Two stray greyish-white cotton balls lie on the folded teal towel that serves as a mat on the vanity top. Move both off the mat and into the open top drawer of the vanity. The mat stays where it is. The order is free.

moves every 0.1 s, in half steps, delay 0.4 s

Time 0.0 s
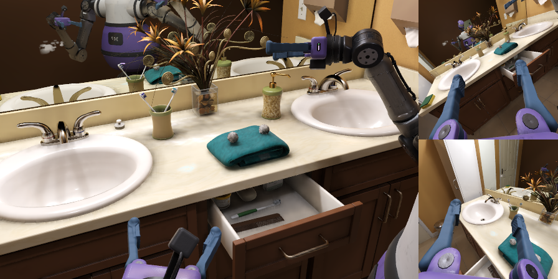C527 R535554477404507529529536589100e637614465 L485588355505508600599513494100e521650277

hold
R499502502
R495506503498500496500
R486514507495498493500e495494506
R477524512495498490500e488492508
R470534516493498484500e484488513
R463542521491498479500e483480517
R461554524490498475500e482476518
R460564529491500471500e482474518
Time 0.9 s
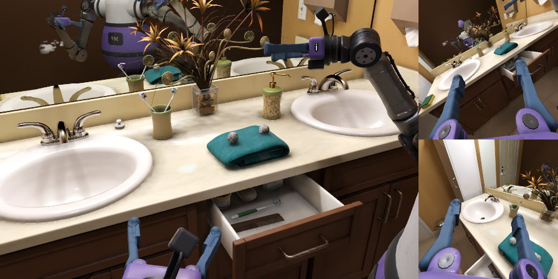C527 R533556478405511528530537588100e635613466 L485588355505508600599513494100e521650277

R463572534490502468500e482468518
R472578539490502465500e484466518
R481584544491504461500e484462518
R492586549491508458500e487458518
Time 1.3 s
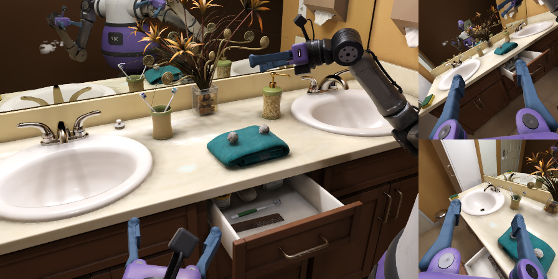C527 R526565482407526525534538586100e632609469 L485588355505508600599513494100e521650277

R507586553493512459500e490458515
R520584559493514459500
R533580563494514461500e498464509
R546572563494516464500e502464507
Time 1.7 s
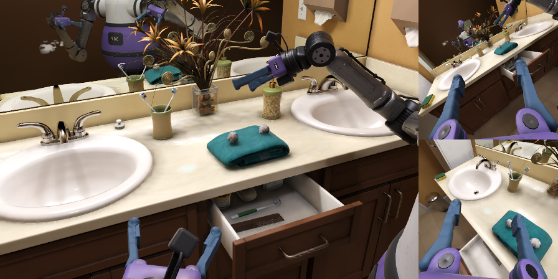C527 R519583491418552524545533583100e629601473 L485588355505508600599513494100e521650277

R554562560495518466500e506464505
R558552555496516468500e505470504
R558544549496516470500e503476503
R554536541497514476500e507480501
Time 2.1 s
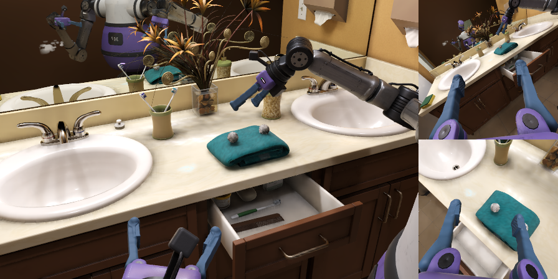C527 R524604506444578528563519575100e628591476 L485588355505508600599513494100e521650277

R545524531499512483500e504482501
R533516523499510489500e506490500
R520510514498506493500e500498500
hold
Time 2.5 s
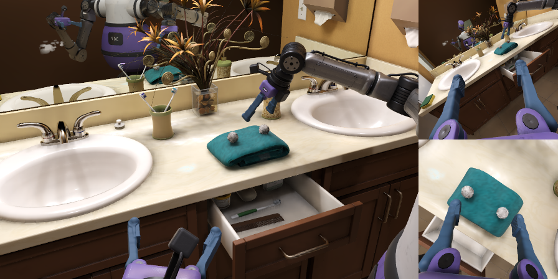C527 R537615518468590530575505566100e629585477 L485588355505508600599513494100e521650277

hold
hold
hold
R497514500500500500483
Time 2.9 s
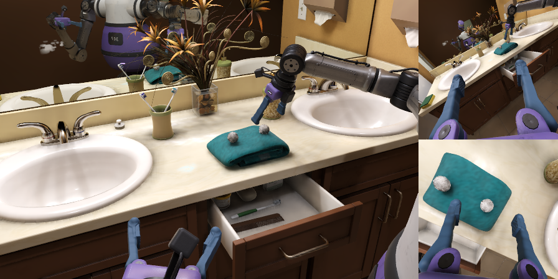C527 R543618522476592530579500561100e629583477 L485588355505508600599513494100e521650277

R496528502500500500467
R492542506
R490546512500498500462
R491540511
R493528508
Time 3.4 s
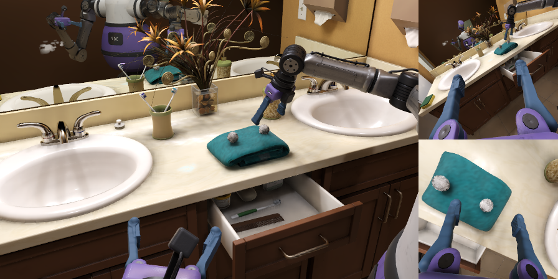C527 R543619522476592530579500561100e629584477 L485588355505508600599513494100e521650277

R498512506
R499502502
hold
R498500499500500500467
